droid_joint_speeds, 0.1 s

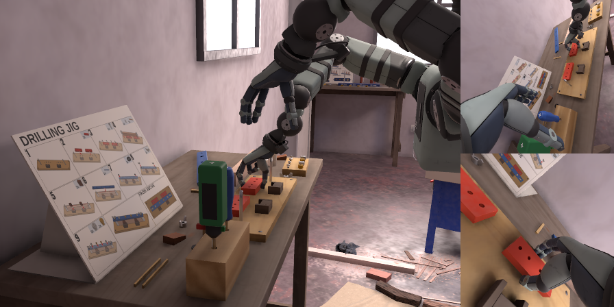R joints 113 16 50 103 49 22 -5, 542 -84 32, -1 1 -100, 100 -1 -1, 42, tips 13 12 104, 20 67 105, 5 67 105, -9 36 47. L joints 166 73 51 114 76 -26 -74, 413 324 285, -1 0 -100, -86 51 1, 81, tips 13 10 103, 18 -89 104, 3 -89 105, -11 -90 102. Torso joints 713. Base. Camera 251 1181 432, 26 -94 -23, -96 -27 0

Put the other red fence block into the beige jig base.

[0.00, 0.00, 0.00, 0.00, 0.00, 0.00, 0.00, 0.33, 0.000, 0.000, 0.000, 0.000, 0.000, 0.000, 0.000, 0.000, 0.000, 0.000, -0.001, 0.012, 0.00, 0.00, 0.00, 0.00, 0.00, 0.00, 0.00, 0.00, 0.000, 0.000, 0.000, 0.000, 0.000, 0.000, 0.000, 0.000, 0.000, 0.000, 0.000, 0.000, 0.000, 0.000, 0.000, 0.00]
